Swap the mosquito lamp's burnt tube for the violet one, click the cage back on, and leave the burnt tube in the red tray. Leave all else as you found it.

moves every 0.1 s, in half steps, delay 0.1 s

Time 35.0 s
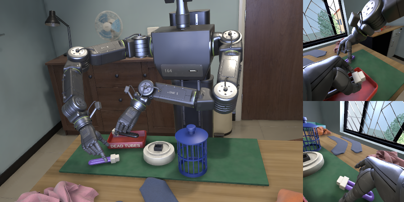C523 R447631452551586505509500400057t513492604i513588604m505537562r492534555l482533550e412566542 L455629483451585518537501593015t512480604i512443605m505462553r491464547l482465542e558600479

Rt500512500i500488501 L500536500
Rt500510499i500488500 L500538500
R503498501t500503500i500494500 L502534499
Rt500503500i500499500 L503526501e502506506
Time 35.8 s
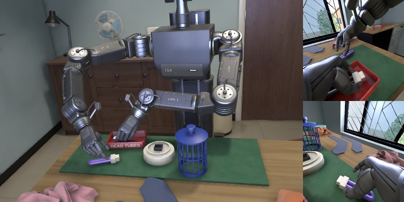C523 R447632452551586505510500401029t513511604i513568605m505537562r492534555l482533550e413567541 L454638483452585519537500593015t512480604i512443605m505462553r491464547l482465542e559603481

Rt500499500i500501500m500500501
Rm500500501
Lt501491498i502509498
Lt500499500i500501500
Lt500501500i500499500
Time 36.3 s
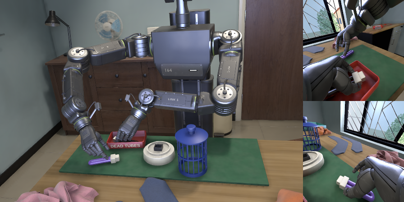C523 R447632452551586505510500401029t513511605i513569605m505537562r492534555l482533550e413567541 L454638483452585519537500593015t512480604i513443605m505462553r491464547l482465542e559603481

Lt500501500i500498500
Lt500502500i500498500
Lt500502500i500498500
Lt501506500i500494500m500501503r500501502l500501501
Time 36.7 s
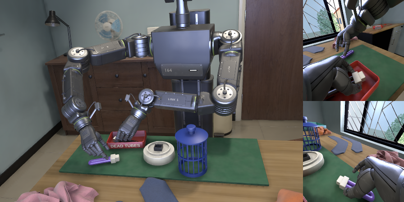C523 R447632452551586505510500401029t513511605i513569605m505537562r492534555l482533550e413567541 L454638483452585519537500593018t512482605i512440605m505462553r491464547l482465542e559603481

Lt501505500m500500505r500502505l500502504
Lm500500505r500500504l500501503
Lt500501500m500500505r500500503l501501505
L503494501m500500504r500500502
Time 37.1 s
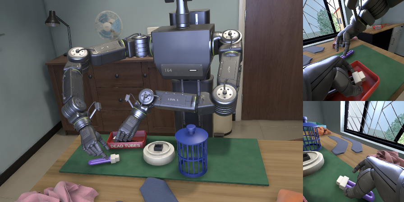C523 R447632452551586505510500401029t513511605i513569605m505537562r492534555l482533550e413567541 L454638483452585519537500593026t512487605i512435605m505463558r492465551l481466546e559603481

L503482501m500501504l501501503
L503468501r500500502
L501454502l500500502
L501448502r500500502
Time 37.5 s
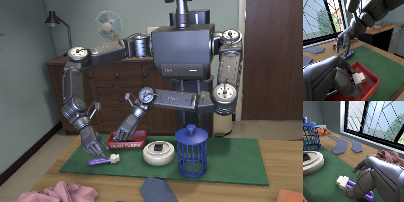C523 R447632452551586505510500401029t513511605i513569605m505537562r492534555l482533550e413567541 L454635483452585519537500593026t512487605i512434605m505464562r492466553l482467549e559603480

L501450502
L503462501
L503478501r500501501
hold
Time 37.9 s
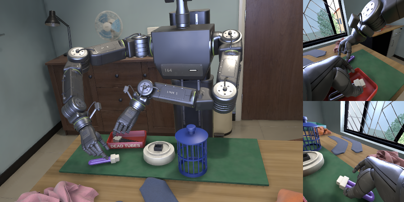C523 R447632452551586505510500401029t513511605i513569605m505537562r492534555l482533550e413567541 L454627483452585519537500593026t512487605i512434605m505464562r492466555l482467550e558599479

hold
hold
R509508501t500501500i500499500
R513518501500502500500t500505500i500495500m500500499
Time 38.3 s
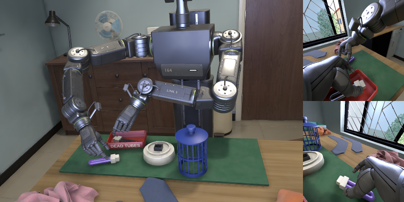C523 R447632452551586505510500401029t513511605i513569605m505537562r492534555l482533550e413567541 L454627483452585519537500593026t512487605i512434605m505464562r492467556l482467550e558599479

R520528503t500501500i500499500m500500499
R520530503m500499500
R520528503m500500501
R516522502
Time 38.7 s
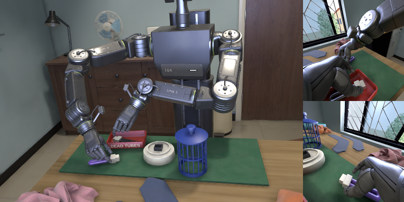C523 R450637452551586505509500400027t513512605i513567605m505536562r492534555l482533550e414569540 L454627483452585519537500593026t512487605i512434605m505464562r492467556l482467550e558599479

R512514504
hold
hold
R503498501
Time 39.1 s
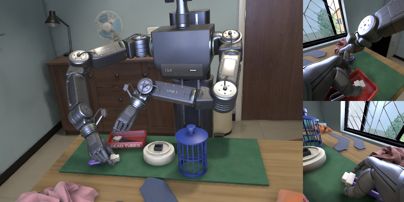C523 R451639453551586505509500400027t513512605i513567605m505537563r492534555l482533550e414570540 L454627483452585519537500593026t512487605i512434605m505464562r492467556l482467550e558599479

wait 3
Rt500503500i500497500
Rt500509500i500492500
Rt500512500i500488500
Rt500512500i500488500
Rt500502499i500497499m500500499
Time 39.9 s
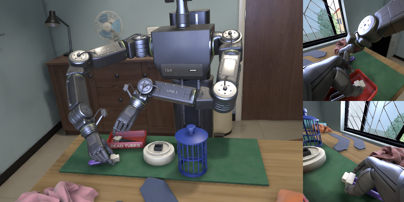C523 R451639452551586505509500400016t513520605i513560606m505537563r492534555l482533550e414570540 L454627483452585519537500593026t512487605i512434605m505464562r492467556l482467550e558599479

Rt500506498i501493498m500500498r500500499l500500499
Rt501512496i502487496m500500497r500500497l500500498
Rt501514496i502486496
Rt502515496i502486496m500500497l501500498
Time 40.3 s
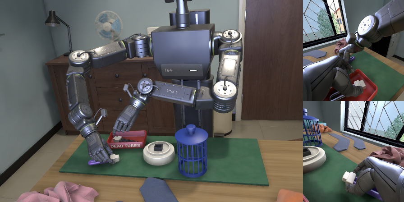C523 R451639452551586505509500400014t513521604i513558605m505537561r492534554l482533549e414570540 L454627483452585519537500593026t512487605i512434605m505464562r492467556l482467550e558599479

Rm500500497r500500498l501500498
R503496501r500500498 L504494500498502501500
R503484501m500500497r500500498l500500498 L518474497494508502500e520482484
R504468500498500501500 L537450490489514504500e539468472
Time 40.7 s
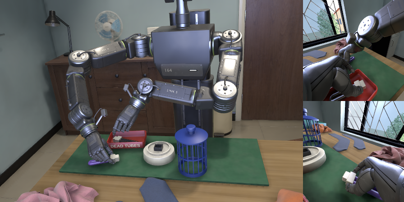C523 R451639452551586505509500400014t513521604i513558605m505537557r492534551l483533546e414570540 L455626483452585519538501593026t512487605i512434605m505464562r492467556l482467550e558598478

R512456504490494508500m500500497r500500498l500500498 L558422484481520507500
R524454506483486517500 L573406478477526507500
R534460506474478532500 L586402473473532508500
R545468506466470541500m500501498r500501498l500501499e508440488 L597410469471534509500e620444471
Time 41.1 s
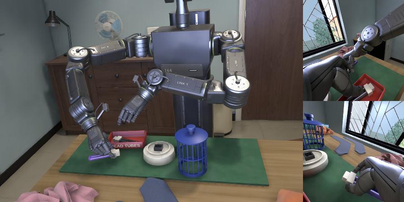C523 R453632453544590501516493401014t513521604i513558605m505537554r492534549l482533545e413564541 L465612479451586515550514586026t512487605i512434605m505464562r492467556l482467550e571591472

R556474506460466547500e519424478 L610428464469536510500e642450484
R561476509458464548500 L617448464469536510500e654458499
R556480511466470539500 L604470469475530507500e635470511
R543482511474476527500e551416459 L581486477481522505500e605478516
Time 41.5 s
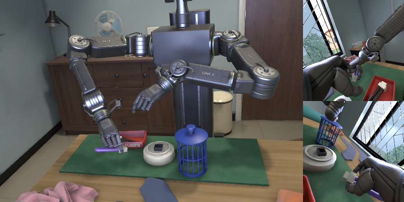C523 R462628453520597485538478410014t513521604i513558605m505538553r492534548l482534544e419548535 L483602473449585510564530570026t512487605i512434605m505464562r492467556l482467550e595583471

R531486509481482522500r499501499l500501499e530456478 L562494483487516505500
R524490508484486519500e512486491 L552498484489514504500
R526492507484486521500e510492492 L551498483488514502500
R540486508477480528500e515488488 L572498477482520505500
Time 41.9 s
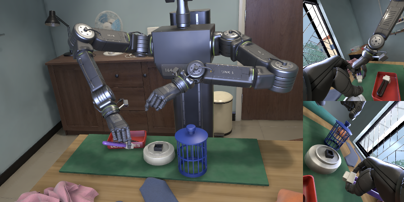C523 R466626454510597476549474417014t513521604i513558605m505538553r491535547l482535543e423541532 L493601470447585508569537562026t512487605i512434605m505464562r492467556l482467550e608581474

R556482511469474537500e521482483 L599498468479528506500
R562480511464470541500e526480479 L609498467477530507500
R558482512467472538500e526484479 L604500469477528507500
R551484510470474533500e526486479 L592502471479524508500
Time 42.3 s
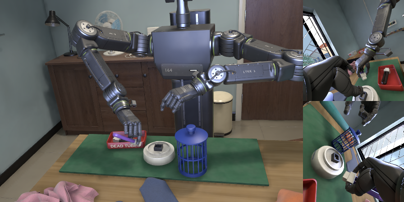C523 R474624454496592461565473429014t513521604i513558605m505538553r491535547l482535543e426539530 L508601465446584506576545546026t512487605i512434605m505464562r492467556l482467550e622575480

R544486509473476530500e524490480 L579510472479522508500e558468544
R540486508475478529500e523492481 L571520473481520507500e548512542
R537488507474480527500 L564528478481520505500
R537488507474480527500 L563534480481522505500
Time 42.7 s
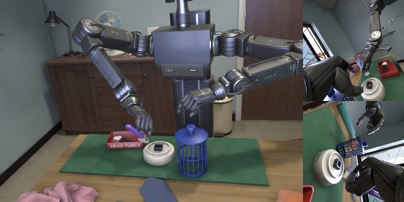C523 R482621455486581444580476445014t513521604i513558605m505538553r491535547l482535543e431536526 L523604459443582503579554529026t512487605i512434605m505464562r492467556l482467550e635571490

R542488510470474533500e531496475 L571554479477526507500
R547486510464470541500e533496474 L579572476474530510500
R549488511460466545500e530504473 L575578478474530510500
R545492511458466546500e528510472 L564570482476526509500e504558526
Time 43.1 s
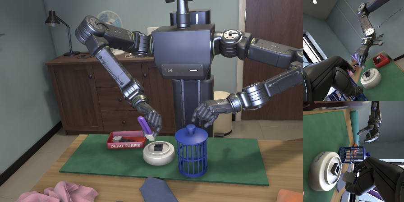C523 R490618456480565427592486463014t513521604i513558605m505538553r491535547l482535543e436535522 L535615455440580502580560509026t512487605i512434605m505464562r492467556l482467550e639582497

R536504510466472539500e522518474 L541546489
R526516507475480529500e514528475 L520524497493508503500
R515526505487488516500e504536481
R506528504e493538488
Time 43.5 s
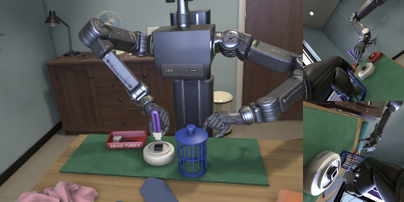C523 R495620456480547414597499477014t513521604i513558605m505538553r491535547l482535543e439538518 L541621453438578501578562499026t512487605i512434605m505464562r492467556l482467550e639587499

R501520504
hold
R499502503
hold
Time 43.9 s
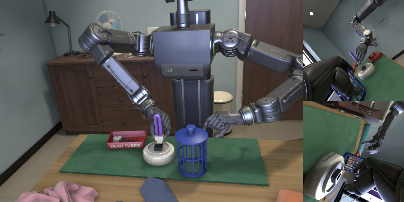C523 R495622456480547414598500478014t513521604i513558605m505538553r491535547l482535543e438542517 L541621453438578501578562499026t512487605i512434605m505464562r492467556l482467550e639587499

hold
hold
hold
R494498502 L494500502
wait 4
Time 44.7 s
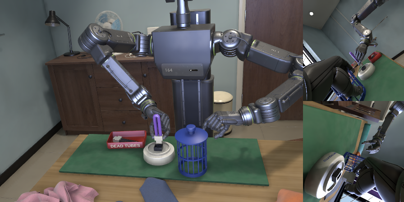C523 R495622456480547414597500478014t513521604i513558605m505538553r491535547l482535543e438542518 L540621453438578501578562499026t512487605i512434605m505464562r492467556l482467550e639587499

R497502499499502503500
R495506498498502505500e500514496
R494512496496504506500e496522495
R493516498496504506500e492528497
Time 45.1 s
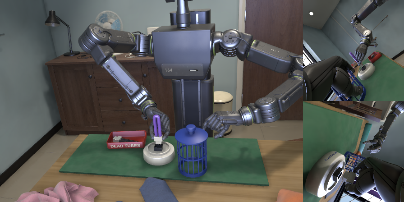C523 R494623456478546414597502477014t513521604i513558605m505538553r491535547l482535543e438543517 L540621453438578501578562499026t512487605i512434605m505464562r492467556l482467550e639587499

R496518500e492530497
R498516501499502503500e487528501
R499514503e489526500
R499510503e486524503
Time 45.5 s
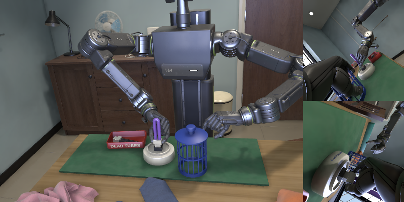C523 R494626455476544414597504475014t513521604i513558605m505538553r491535547l482535543e436548517 L540621453438578501578562499026t512487605i512434605m505464562r492467556l482467550e639587499

R499506503e492518501
Re493512503
hold
hold
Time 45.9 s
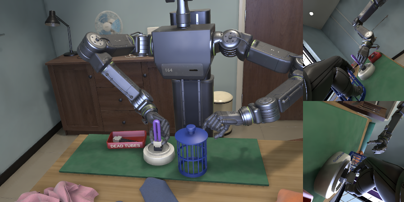C523 R494627455476544414597504475014t513521604i513558605m505538553r491535547l482535543e435550517 L540621453438578501578562499026t512487605i512434605m505464562r492467556l482467550e639587499

hold
hold
R499506503498500494500t502524492i503476491m500500501r500501501
R499514503498500488500t504536483i506464482l500500501e475542512
R499520503496500478500t504539480i507462479r500501500e459572522 L499498503
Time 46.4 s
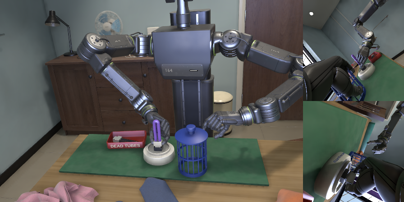C523 R494628455477544413597501475014t513521604i512557605m505538553r491536548l482535543e434552518 L540621453438578501578562499026t512487605i512434605m505464562r492467556l482467550e639587499

R497520503493500471500t505540479l501500500e447592535
R497524503492500467500i508462479m500500499l500500499e443606547
R496528501492500467500t510539480e451608551
R496526501495498476500t513538480i508461478e471582537
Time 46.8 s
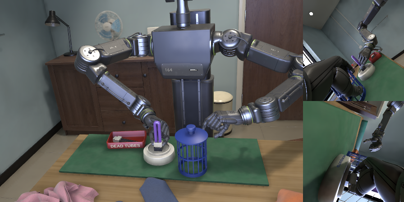C523 R494630456485543411595482475012t504523603i512558605m505538553r491536547l481535543e425568525 L540621454438578501578562499026t512487605i512434605m505464562r492467556l482467550e639587499

Rt513538481e486546520
hold
R499516498
hold
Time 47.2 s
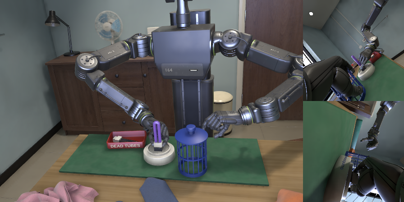C523 R494631456488543410594476476010t501525602i512559605m505538553r491536547l481535543e423573528 L540621454438578501578562499026t512487605i512434605m505464562r492467556l482467550e639587499

hold
R499506498504500511500t515530488i507465484
R499498498507500519500t514525491i506469488
R501492497507500525500t513521493i505473490
R502488499507500525500t511520494i504475492
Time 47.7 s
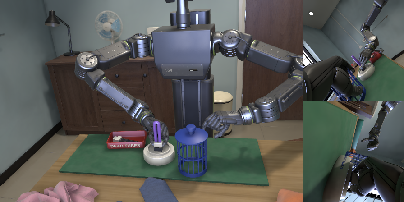C523 R494630456485543411595482475012t503524602i512559605m505538553r491536547l481535543e424568526 L540621453438578501578562499026t512487605i512434605m505464562r492467556l482467550e639587499

R500486500t508519495i504478493
R500484500t505518495i503480494
Rt503518495i503482495
Rt501518495i502483495
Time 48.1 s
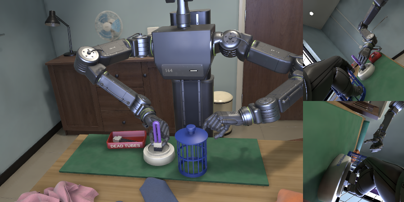C523 R494629455481544412596492475014t509521604i513558605m505538553r491536547l481535543e426563524 L540621453438578501578562499026t512487605i512434605m505464562r492467556l482467550e639587499

Rt500517495
Ri503484495
Rt500517495
hold
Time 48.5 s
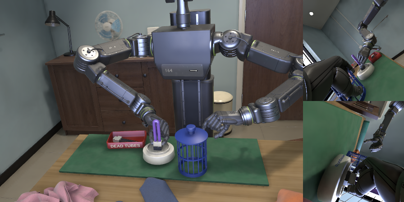C523 R494628455481544412597492475014t507521604i514558605m505538553r491536547l481535543e426563524 L540621453438578501578562499026t512487605i512434605m505464562r492467556l482467550e639587499

Rt500517495i500485496
Ri500485496
hold
R499502503
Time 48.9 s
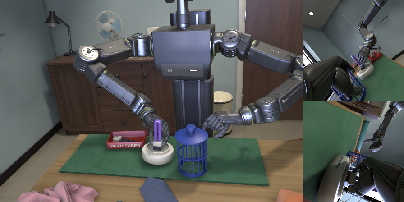C523 R494628455481544412596492475013t506522603i513558605m505538553r491536547l481535543e426563524 L540621453438578501578562499026t512487605i512434605m505464562r492467556l482467550e639587499

R499506503
R499508503
R501508504t501515496
hold
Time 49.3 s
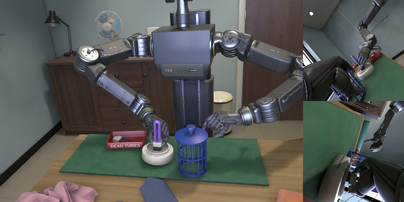C523 R493629455481544412596492475014t505521603i513558605m505538553r491536547l481535543e426564524 L540621453438578501578562499026t512487605i512434605m505464562r492467556l482467550e639587499

hold
hold
hold
Rt501508498i502493498
Rt500501500i500501500
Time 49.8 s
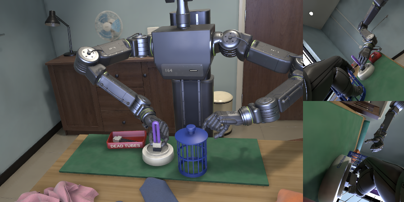C523 R493630455481544412596491475014t505521604i513557605m505538553r491536547l481535543e426564524 L540621453438579501578562499026t512487605i512434605m505464562r492467556l482467550e639587499

Rt500499500
Rt500499500i500502500
Rt500499500i500503500
Rt500499500i500503500
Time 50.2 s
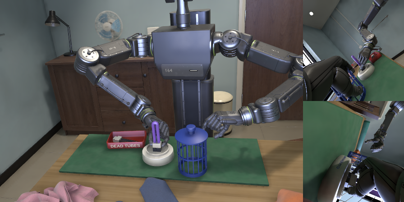C523 R494630455481544412596492475018t505517604i513559605m505538553r491536547l481535543e426564523 L540621453438578501578562499026t512487605i512434605m505464562r492467556l482467550e639587499

Rt503493500i500508500m500499504r500498502l501499503
Rt507491500i500508500m500500505r500499503
Rt507493500m500500505r500498506l501499505
Rt505498500m500500505l500499504
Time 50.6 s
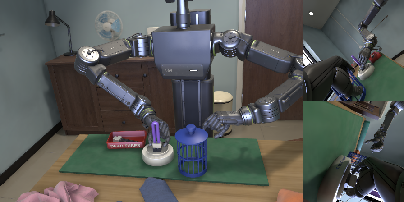C523 R494630455481544412597492475027t507512604i513565605m505537555r491535549l482534545e426564523 L540621453438578501578562499026t512487605i512434605m505464562r492467556l482467550e639587499

Rm500500504r500500503l500500503
Rm500499504r500500502
R501496508r500500502l500500501
R503490520
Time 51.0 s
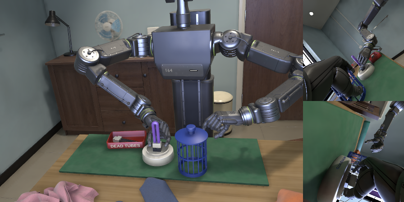C523 R494630455481544412597492475030t512510604i513568605m505537561r491534554l482533549e426564523 L540621453438578501578562499026t512487605i512434605m505464562r492467556l482467550e639587499

R505478536503500503500
R510466554505498507500l501500501
R514458563506498510500
R515458561506498510500
